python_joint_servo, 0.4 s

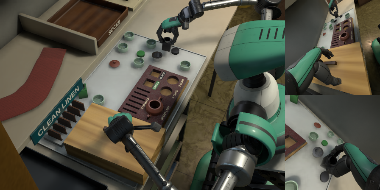R joints 18 104 12 126 83 -59 42, 519 -303 892, 3 1 -100, 100 4 3, 35, tips 16 21 124, 24 70 125, 6 71 125, -10 40 61, -21 40 55. L joints 143 84 -100 109 124 -82 -36, 467 298 957, -1 -1 -100, -42 91 0, 81, tips 15 1 124, 23 -95 125, 6 -94 125, -10 -40 66, -21 -39 60. Torso joints 103. Base. Camera 202 840 1866, 24 -61 -76, -93 -36 0
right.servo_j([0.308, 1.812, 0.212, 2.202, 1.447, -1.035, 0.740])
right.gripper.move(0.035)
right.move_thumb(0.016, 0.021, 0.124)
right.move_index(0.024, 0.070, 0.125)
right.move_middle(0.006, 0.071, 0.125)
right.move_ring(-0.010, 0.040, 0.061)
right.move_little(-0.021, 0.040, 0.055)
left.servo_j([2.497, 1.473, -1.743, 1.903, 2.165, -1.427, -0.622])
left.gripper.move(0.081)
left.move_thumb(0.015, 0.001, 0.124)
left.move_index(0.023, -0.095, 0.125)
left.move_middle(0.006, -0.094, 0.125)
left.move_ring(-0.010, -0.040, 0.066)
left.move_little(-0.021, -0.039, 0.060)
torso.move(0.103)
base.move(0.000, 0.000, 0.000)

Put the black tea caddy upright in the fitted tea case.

right.servo_j([0.164, 2.059, 0.419, 2.362, 1.393, -0.955, 1.235])
right.gripper.move(0.020)
right.move_thumb(0.017, 0.041, 0.120)
right.move_index(0.023, 0.060, 0.123)
right.move_middle(0.006, 0.061, 0.122)
right.move_ring(-0.010, 0.041, 0.057)
right.move_little(-0.021, 0.040, 0.052)
left.servo_j([2.496, 1.473, -1.743, 1.902, 2.165, -1.427, -0.623])
left.move_middle(0.006, -0.093, 0.125)
left.move_little(-0.022, -0.039, 0.059)
